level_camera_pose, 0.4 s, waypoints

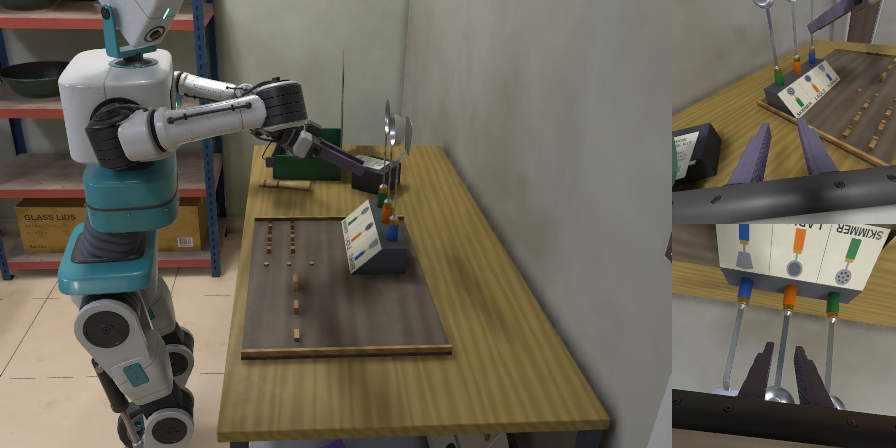R 67 568 1437, 88 46 6, -7 1 100, 30. L -76 633 1711, 68 43 -59, -65 -1 -76, 39. Base. Camera 794, 1 45 89, 100 -2 0
R517642609588546506493501600030 L481658678568543441435499424039 B500500500

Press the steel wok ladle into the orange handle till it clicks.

done
